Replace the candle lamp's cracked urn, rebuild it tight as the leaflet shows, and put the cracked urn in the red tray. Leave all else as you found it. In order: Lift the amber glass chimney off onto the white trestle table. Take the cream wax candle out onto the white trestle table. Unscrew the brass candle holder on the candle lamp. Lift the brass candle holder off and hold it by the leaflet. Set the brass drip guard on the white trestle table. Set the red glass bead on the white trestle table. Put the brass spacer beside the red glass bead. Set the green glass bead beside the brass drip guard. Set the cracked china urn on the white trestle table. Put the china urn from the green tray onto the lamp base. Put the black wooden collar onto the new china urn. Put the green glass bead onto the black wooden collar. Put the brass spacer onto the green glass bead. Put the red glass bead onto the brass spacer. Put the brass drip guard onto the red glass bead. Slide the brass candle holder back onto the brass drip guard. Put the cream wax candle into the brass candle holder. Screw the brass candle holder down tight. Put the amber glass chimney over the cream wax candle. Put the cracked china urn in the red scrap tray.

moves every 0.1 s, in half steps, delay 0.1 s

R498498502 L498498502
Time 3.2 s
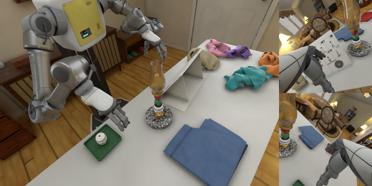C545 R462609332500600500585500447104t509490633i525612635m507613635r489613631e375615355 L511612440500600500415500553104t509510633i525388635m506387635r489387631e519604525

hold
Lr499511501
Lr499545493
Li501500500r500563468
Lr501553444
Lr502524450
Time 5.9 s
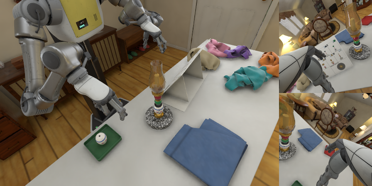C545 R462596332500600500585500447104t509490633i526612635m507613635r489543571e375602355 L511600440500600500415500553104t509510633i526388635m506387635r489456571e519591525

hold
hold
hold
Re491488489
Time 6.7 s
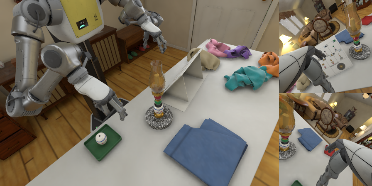C545 R462596332499600500585500447104t509490633i526612635m507613635r489543571e366591346 L511600440500600500415500553104t509510633i526388635m506387635r489456571e519592525

Re457422455
Re463420457
Re467414459
Re476430470
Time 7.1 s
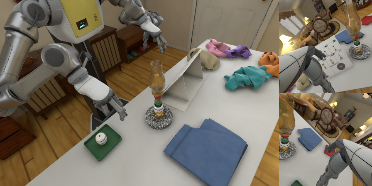C545 R462596332499600500585500447104t509490633i526612635m507613635r489543571e357573336 L511600440500600500415500553104t509510633i526388635m506387635r489456571e519592525

hold
hold
hold
R519486519500496500500t501504501i500498501m500498500 L515486489500506500500t501496501i500502501m500502500
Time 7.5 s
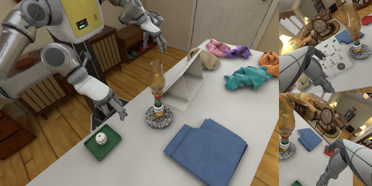C545 R462596332500600500585500447104t509490633i526612635m507613635r489543571e355569335 L511600440500600500415500553104t509510633i526388635m506387635r489456571e519592525

R539474539500490500500t501507501i500494501m500495500 L532474472500514500500t501493501i500506501m500505500
R558462552500486500500t501509500i500491500m500492500 L549466459500520500500t501491500i500509500m500508500
R568456561500484500500t502510500i500492499m500490500 L558458452498524500500t502490500i500508499m500510500
R569452565500482500500t502510500m500489500 L560452448498524500500t502490500m500511500
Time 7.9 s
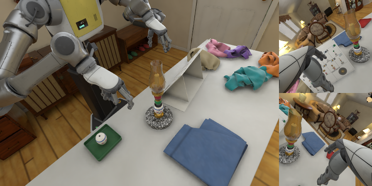C545 R474589341500600500590500455086t510500634i526601636m506604635r489543571e371569332 L520593431500600501423499564086t510500634i526398636m506396635r489456571e525584522

R567452567500482498500t502510500i500495499m500489500 L558452448496524500500t501495500i500505499m500511500
R567452565500482498500t502510500i500493500m500489500 L545460459496520500500t501495500i500506500m500505500
R567452565500482500500t501504500i500490500m500490500 L532470472498514500500t501496500i500506500m500504500
R569452567500482500500t501504500i500494500m500495500 L517484487498508500500t500495500
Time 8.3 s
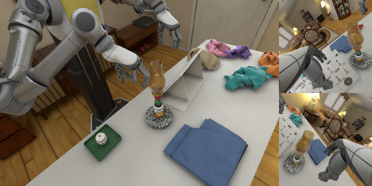C545 R490579355499600500595500468064t512512634i526593635m506590635r489543571e392567330 L530585421499600501434499575071t512492634i526405635m506405635r489456571e530576517

R571452567502482498500t501503500i500495500m500497500 L506494498t501482499i499509500m500510499r500500497
R569454565502482498500t500504500m500498500 Lt500498500i500502500m500501500r501500500
R564462563500482498500t501518498i499491500m500490498r500500498 Lt499504500r500500501
R549484548500488498500t500501500i500498500m500499500r500500501
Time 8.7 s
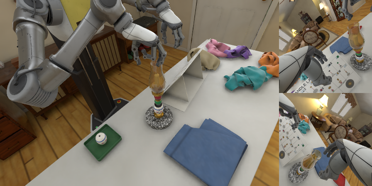C545 R505570369500600500598500481052t513518634i525587635m506585635r489543571e414562334 L532584421500600500434500575061t513486634i525409635m506409635r489456571e530575517

R532506532500494498500r500500501
R513510515r500500501 Li500499500
R502502504500498498500
hold
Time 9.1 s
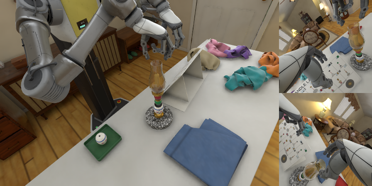C545 R510571373500600500599500485055t513515634i526587635m506586635r489543572e418563336 L532584421500600500434500575067t512490634i526408635m506407635r489456572e530575518

Rt500499500
hold
hold
R496498502 L498498502
Le504494502
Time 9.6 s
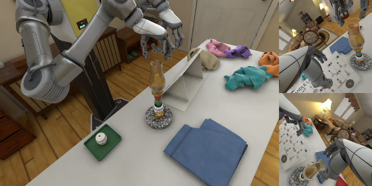C545 R510571373500600500599500485056t513515634i526587635m506586635r489543572e418563336 L532584421500600500434500575067t512491634i526407635m506407635r489456572e530575518

hold
R498496504
hold
hold
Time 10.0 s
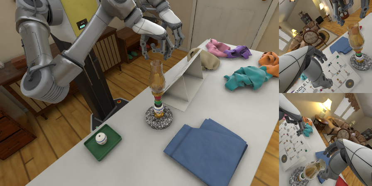C545 R510571373500600500599500485056t513515634i526587635m506586635r489543572e418563336 L531584421500600500434500575067t512491634i526407635m506407635r489456572e530575518

R498522502
R498546500
R498554500 L498498502
R498546502t500502500i500498500m500498500
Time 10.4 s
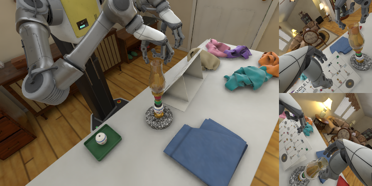C545 R510578373500600500599500485056t513515634i526587635m506586635r489543572e417566336 L531584421500600500434500575067t512491634i526407635m506407635r489456572e531575518

R498530502t501505500i500495500m500495500
R498516502
Rt501504500i500495500m500495500
Rt501504500i500495500m500495500
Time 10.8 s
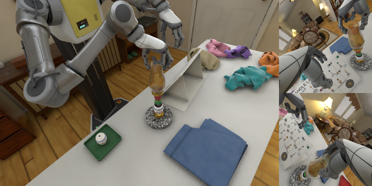C545 R510584373500600500599500485046t513519634i526582635m506581635r489543572e414571337 L531584421500600500434500575067t512491634i526407635m506407635r489456572e531575518

Ri500495500m500495500 L498498502
Rt500499500i500495500m501500500
Rt500501500i500499500m500499500
Rt501509499i500498500m500497499r500500499
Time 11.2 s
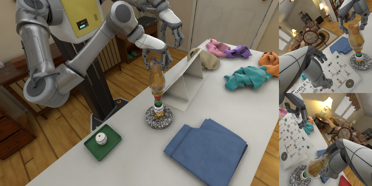C545 R510584373500600500599500485044t513518634i526578636m507579636r489543572e414571337 L531584421500600500434500575067t512491634i526407635m506407635r489456572e531575518

Rt501516498i499495499m500493498r500500497
Rt501519496i499493498m500491497r500500497
Rt501517496i499492498r500500497
Rt501518496i499490498m500490497r500500497
R498494502t501517496r500500497
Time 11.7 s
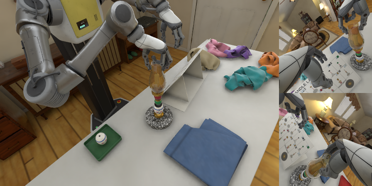C545 R510584373500600500599500485040t514522634i526578635m507578635r489543568e414571337 L531584421500600500434500575067t512491634i526407635m506407635r489456572e531575518

R498472502t501517497r500500497
R498446502t501518497r500501497
R498432502t501518497r500501497
R498426502t501518497r500501497
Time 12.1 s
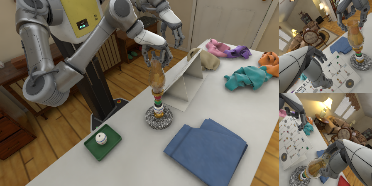C545 R510577373500600500599500485040t514521634i526577635m507577635r489544564e417566336 L531584421500600500434500575067t512491634i526407635m506407635r489456572e531575518

R498424502t501518496i499492498
R498424502t501518496r500501498
R498424504t501518496
R498426500t501518497r500502499
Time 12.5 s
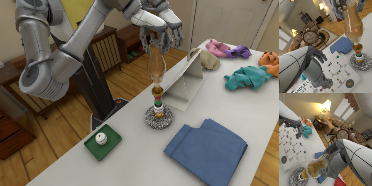C545 R510561373500600500599500485040t514521634i526577635m507577635r489545561e422555335 L531584421500600500434500575067t512491634i526407635m506407635r489456572e531575518

R496432478t501518497
R493444453t501518497
R489486429t501518496
R486532413t501518496
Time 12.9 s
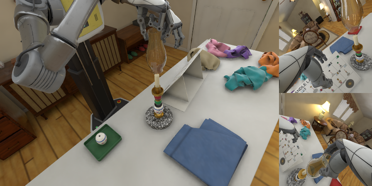C545 R509548368500600500599500485040t514521634i526577635m507577635r489547560e422549333 L532584421500600500434500575067t512491634i526407635m506407635r489456572e531575518

R485552405t501518496
R487554405t501518497
R489554407t501518497
R488554411t501518497
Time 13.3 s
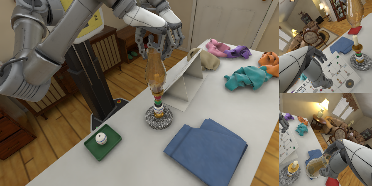C545 R506560345500600501599500485040t514521634i526577635m507577635r489547560e406555329 L531584421500600500434500575067t512491634i526407635m506407635r489456572e531575518

R486554411t501518496m499491498
R487554409t501518496
R487554409t501518496
R488554411t501518496
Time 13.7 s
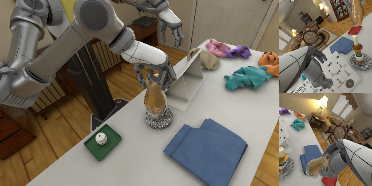C545 R504572324500600501599500485040t514521634i526577635m506577636r489547560e398559328 L531584421500600500434500575067t512491634i526407635m506407635r489456572e530575518

R488558415t501518496
R490560423t501518496
R492562445t501518496
R496560468t501518496
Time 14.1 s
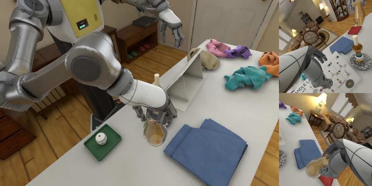C545 R502584307500600501599500485040t514521634i526578635m506577636r489547560e395561329 L531584421500600500434500575067t512491634i526407635m506407635r489456572e531575518

R497562488t501518496
R498562500t501518496
R500564504t501518496
R500564504t501518496
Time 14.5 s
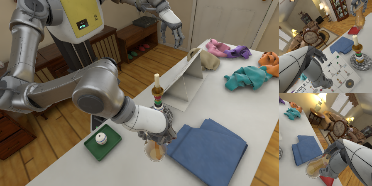C545 R501598302500600501599500485040t514521634i526578635m506577636r489547560e394567331 L531584421500600500434500575067t512491634i526407635m506407635r489456572e531575518

R500564504t501518496
R500564504t501518496
R500564504t501518496
R498564504t501518496
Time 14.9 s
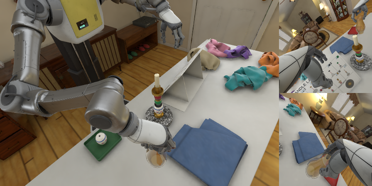C545 R501613302500600500599500485040t514521634i526578635m506577636r489547560e394574334 L531584421500600500434500575067t512491634i526407635m506407635r489456572e531575518

R498564504t501518496
R498564504t501518496
R500556504t501518496
R500548504t501518496
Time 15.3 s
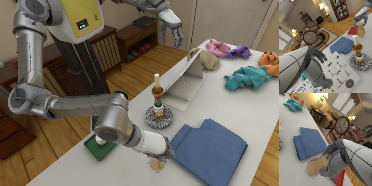C545 R501628302500600501599500485040t514521634i526578635m506578636r489547560e394580337 L531584421500600500434500575067t512491634i526407635m506407635r489456572e531575518

R498528502t501518496
Rt501518496
Rt501518496
Rt500518496
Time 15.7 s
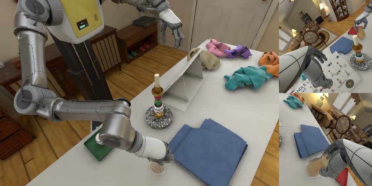C545 R501636302500600500599500485040t514521634i526578635m506577636r489547560e395583339 L531584421500600500434500575067t512491634i526407635m506407635r489456572e531575518

Rt500518496
Rt500518496
R500496504t500518496
R500494504t500518496
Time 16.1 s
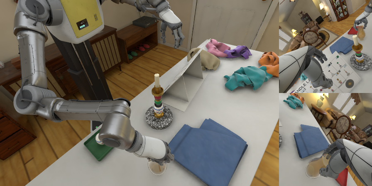C545 R501636302500600500599500485040t514521634i526578635m506577636r489547560e395583339 L531584421500600500434500575067t512491634i526407635m506407635r489456572e531575518

Rt500518496
Rt500518496
Rt500518496
Rt500518496
R500498506498500500500t500518496
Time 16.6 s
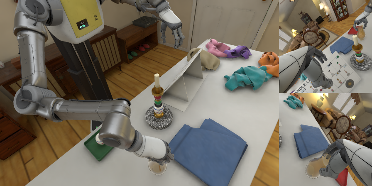C545 R501635302500600500599500485040t514521634i526578635m506577636r489547560e395583339 L531584421500600500434500575067t512491634i526407635m506407635r489456572e531575518

R499500512494500500500t500518496i499491499
R499504512t500518496
R497506508t500518496
R498508504498500500500t500509499i499495499m500495499
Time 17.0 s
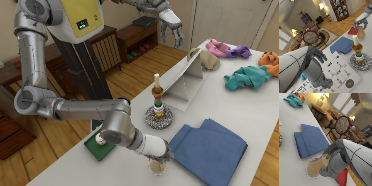C545 R501637303500600498599499485040t514521634i526578636m506578636r489547560e394584340 L531584421500600500434500575067t512491634i526407635m506407635r489456572e531575518

R500506502t500501500i500500499m500499500
R500502502t500499500i500501500m500501500
Ri500501500
R498498504t500500499i500501500m500501500
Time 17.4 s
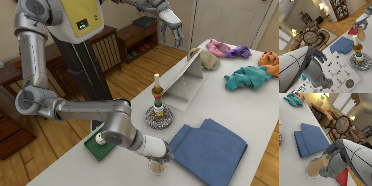C545 R501638303501600497599499485044t513519634i526580635m506580636r489547560e394585340 L531584421500600500434500575067t512491634i526407635m506407635r489456572e531575518

Rt500499500i500501500m500501500
Rt499496500i500505500m500505500
Rt499494500i500507500m500509499r500498505
Rt499496500m500506499
Rt500499500r500499506
R498494502r500499506
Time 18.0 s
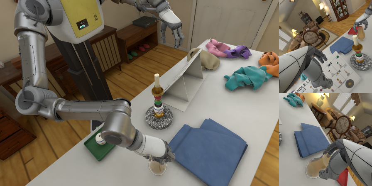C545 R501638303500600497599499485056t513514634i526586635m506587635r489545565e394585340 L531584421500600500434500575067t512491634i526407635m506407635r489456572e531575518

R498474502r500499505
R500450504r500499504
R499434508
R501426518t500502500i500498500m500499500
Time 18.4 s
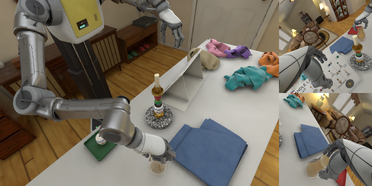C545 R501633303501600497599499485056t513515634i526587635m506587635r489544570e394583339 L531584421500600500434500575067t512491634i526407635m506407635r489456572e531575518

R503426540t501505500i500495500m500495500
R507430565t501508500i500491500m500492500
R508436581502500502500t502510500i500490500m500490500
R510440587t501509500i500495500m500495500
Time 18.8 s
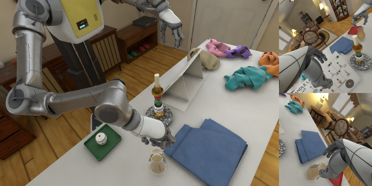C545 R502616313501600497599499485043t514521634i526580635m506581635r489544571e392579337 L531584421500600500434500575067t512491634i526407635m506407635r489456572e531575518

R510444589504500500500t500503500i500495500m500495500
R510446589t500502500m500496500
R510446589m500498500
R510446589t500508498i499496499m500497499r500500498
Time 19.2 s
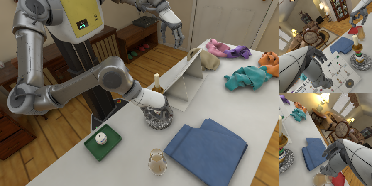C545 R505604332501600498599499484031t515527634i526573635m506574635r489544571e395579337 L531584421500600500434500575067t512491634i526407635m506407635r489456572e531575518

R510444589t500501500i499500500m500499500r500499500
R510444589t500504499i500498499m500497499r500500499
R512444589t499497501i500502501m500501501r500500501
R510446589504500502500
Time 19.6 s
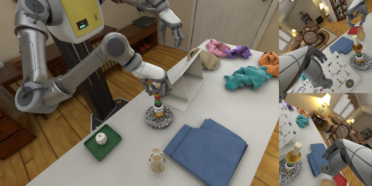C545 R507592351501600498599499484025t515531633i525571635m506572634r489543570e404578338 L531584421500600500434500575067t512491634i526407635m506407635r489456572e531575518

R510448589
R508454583
R507478567
R505502544
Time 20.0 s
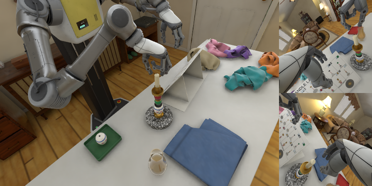C545 R509582369500600499599500484029t515528634i525573636m506573636r489544571e415577341 L531584421500600500434500575067t512491634i526407635m506407635r489456572e531574518

R500508522
hold
hold
hold
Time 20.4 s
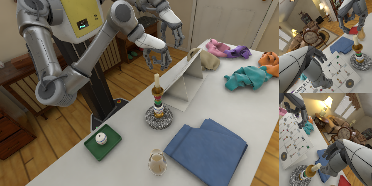C545 R510584373500600500599500484029t515528634i525573636m506573636r489544571e417577342 L531584421500600500434500575067t512491634i526407635m506407635r489456572e531575518

R498498502
hold
hold
R498500502
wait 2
